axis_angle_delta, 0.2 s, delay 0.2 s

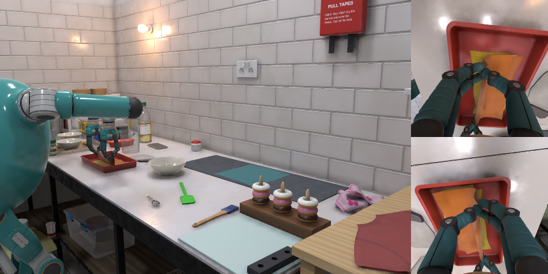R 452 -50 826, 0 1 -100, -97 22 0, 0, tips 0 -4 146, 12 6 148, -12 5 148. L 485 139 823, 0 1 -100, 99 -14 0, 0, tips 0 11 145, 12 0 145, -12 0 147. Base. Camera -530 -1535 1246, 74 65 -19, 66 -75 -2

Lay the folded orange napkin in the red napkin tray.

right position: -1.3 0.2 -0.8; rotation: 0.51 0.78 -0.35 0.1; thumb: 0.0 1.4 -0.8; index: 0.0 -1.3 -0.6; middle: 0.0 -1.3 -0.7
left position: -1.2 0.3 -0.8; rotation: -0.06 0.99 0.10 0.1; thumb: 0.0 -1.1 -0.5; index: 0.0 0.7 -0.3; middle: 0.0 1.0 -0.5
base: 0.0 0.0 0.0
